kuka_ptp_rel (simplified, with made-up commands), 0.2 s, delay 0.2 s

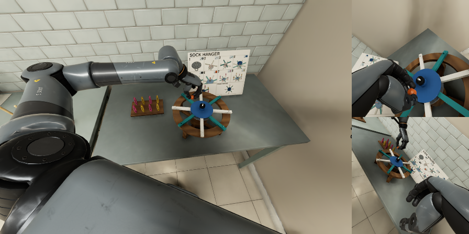R joints 56 130 -56 116 149 -60 -56, 421 -419 1151, 1 0 -100, 62 79 0, 38, tips 17 20 124, 26 74 124, 6 74 124, -13 40 67. L joints 57 70 -58 121 78 -52 10, 547 99 1025, 0 -1 -100, -59 81 0, 10, tips 17 -35 122, 25 -63 124, 6 -62 124, -14 -42 56. Torso joints 700. Base. Camera 119 25 1445, 55 20 -81, 35 -94 0

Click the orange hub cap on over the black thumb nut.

R: PTP_REL {A1 -0.01, A2 -0.01, A3 0.06, A4 0.07, A5 -0.05, A6 0.04, A7 0.10}
R: GRIP(38.0)
L: PTP_REL {A1 0.10, A2 -3.54, A3 -1.31, A4 -2.29, A5 -3.37, A6 0.10, A7 2.47}
L: GRIP(0.0)
